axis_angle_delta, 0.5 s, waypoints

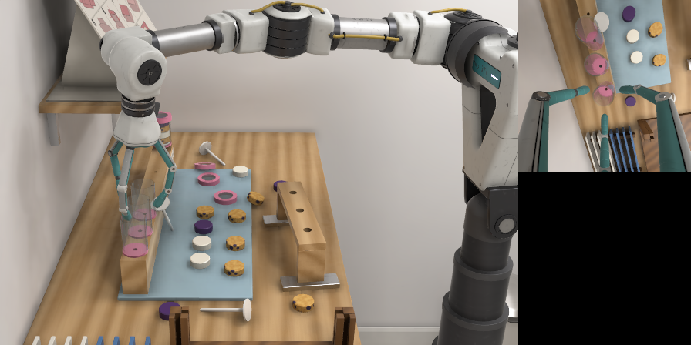R 728 -31 198, 8 -11 -99, -62 77 -14, 68, tips 0 -41 199, 34 20 200, -35 20 200. Base. Camera 684 1235 868, -14 -89 -43, -99 15 1

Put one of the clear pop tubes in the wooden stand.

position: 0.8 -0.1 -4.4; rotation: 0.52 -0.59 0.62 0.5; gripper: 6.8; thumb: 0.0 0.0 0.0; index: 0.0 0.0 0.0; middle: 0.0 0.0 0.0
base: 0.0 0.0 0.0
